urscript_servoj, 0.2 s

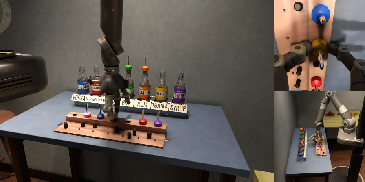R joints 36 42 28 132 -74 21 29, 445 -65 65, 5 1 -100, 95 30 5, 27, tips 0 -26 175, 30 117 163, 0 24 177, -30 117 163. Torso joints 876. Camera -139 -516 406, 82 48 -31, 51 -86 1
servoj([0.6369, 0.7396, 0.4813, 2.2998, -1.2931, 0.3671, 0.5079])
rq_move(211)
set_thumb([0.000, -0.026, 0.175])
set_index([0.030, 0.117, 0.163])
set_middle([0.000, 0.024, 0.177])
set_ring([-0.030, 0.117, 0.163])
set_torso([0.876])

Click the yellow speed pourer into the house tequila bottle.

servoj([0.6585, 0.7286, 0.5065, 2.3011, -1.2649, 0.3865, 0.4677])
rq_move(235)
set_thumb([0.000, -0.016, 0.172])
set_index([0.030, 0.109, 0.169])
set_middle([0.000, 0.008, 0.172])
set_ring([-0.030, 0.109, 0.169])
